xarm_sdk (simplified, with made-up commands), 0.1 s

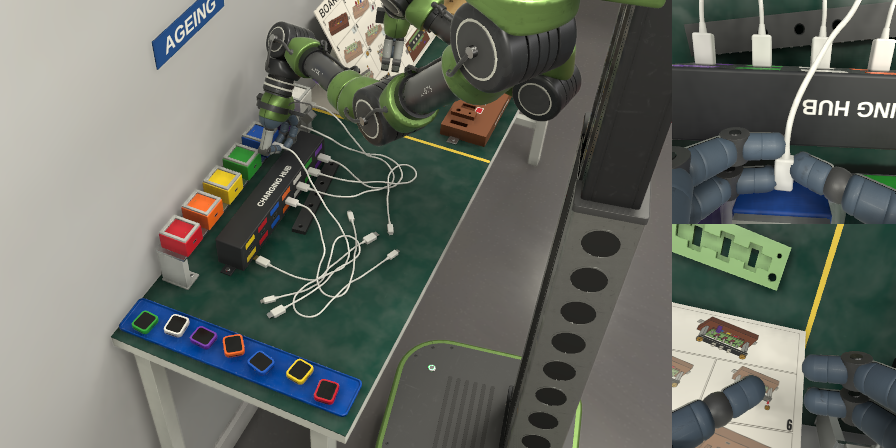R 353 -386 158, 8 1 -100, -15 99 0, 22, tips 0 -20 130, 12 19 131, -12 19 130. L 523 -110 95, -2 -3 -100, 23 97 -3, 3, tips 0 12 127, 12 -7 130, -12 -10 130. Base. Camera 37 1174 1292, 19 -67 -72, -96 -27 0
right.set_servo_cartesian([353.0, -385.7, 158.4, -179.9, 4.6, -171.4])
right.set_gripper_position(151)
right.move_thumb(0.0, -20.3, 129.6)
right.move_index(11.5, 19.4, 130.5)
right.move_middle(-11.5, 19.1, 130.4)
left.set_servo_cartesian([522.8, -109.6, 95.2, -178.0, -0.5, 166.8])
left.set_gripper_position(22)
left.move_thumb(0.0, 11.8, 127.3)
left.move_index(11.5, -7.0, 130.3)
left.move_middle(-11.5, -10.0, 129.6)
base.move(0.0, 0.0, 0.0)

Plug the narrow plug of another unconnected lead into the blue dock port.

right.set_servo_cartesian([355.2, -386.0, 157.4, -179.9, 4.5, -171.4])
right.move_thumb(0.0, -21.0, 129.0)
right.move_index(11.5, 19.6, 131.2)
left.set_servo_cartesian([536.8, -112.3, 99.3, -177.8, -0.1, 166.9])
left.set_gripper_position(0)
left.move_thumb(0.0, -5.4, 114.4)
left.move_index(11.5, 8.8, 119.9)
left.move_middle(-11.5, 4.1, 121.5)
